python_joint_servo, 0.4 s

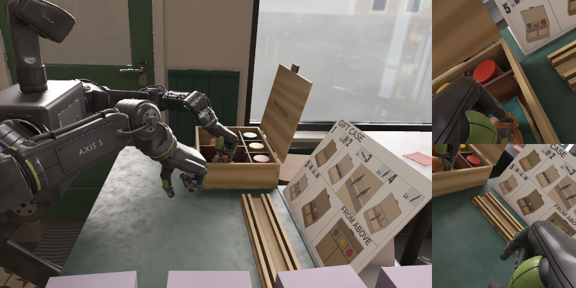R joints 135 74 -117 127 100 -59 31, 392 -218 984, -8 17 -98, 91 42 0, 19, tips 15 23 124, 15 71 126, 6 44 74, -10 41 66, -22 39 59. L joints 76 44 -72 109 51 -80 68, 534 144 874, 1 -12 -99, -100 -6 0, 0, tips 12 -37 125, 19 -51 126, 6 -45 62, -10 -43 56, -22 -42 51. Torso joints 309. Base. Camera 405 -832 1347, 9 92 -38, 100 -8 4
right.servo_j([2.356, 1.296, -2.038, 2.211, 1.752, -1.037, 0.547])
right.gripper.move(0.019)
right.move_thumb(0.015, 0.023, 0.124)
right.move_index(0.015, 0.071, 0.126)
right.move_middle(0.006, 0.044, 0.074)
right.move_ring(-0.010, 0.041, 0.066)
right.move_little(-0.022, 0.039, 0.059)
left.servo_j([1.322, 0.760, -1.251, 1.898, 0.896, -1.398, 1.195])
left.gripper.move(0.000)
left.move_thumb(0.012, -0.037, 0.125)
left.move_index(0.019, -0.051, 0.126)
left.move_middle(0.006, -0.045, 0.062)
left.move_ring(-0.010, -0.043, 0.056)
left.move_little(-0.022, -0.042, 0.051)
torso.move(0.309)
base.move(0.000, 0.000, 0.000)

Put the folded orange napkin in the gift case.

right.move_thumb(0.015, 0.022, 0.124)
right.move_index(0.015, 0.070, 0.126)
right.move_ring(-0.010, 0.040, 0.066)
right.move_little(-0.021, 0.039, 0.059)
left.servo_j([1.336, 0.762, -1.240, 1.897, 0.914, -1.412, 1.184])
left.move_thumb(0.017, -0.058, 0.117)
left.move_index(0.020, -0.032, 0.118)
left.move_ring(-0.010, -0.044, 0.055)
left.move_little(-0.021, -0.041, 0.051)
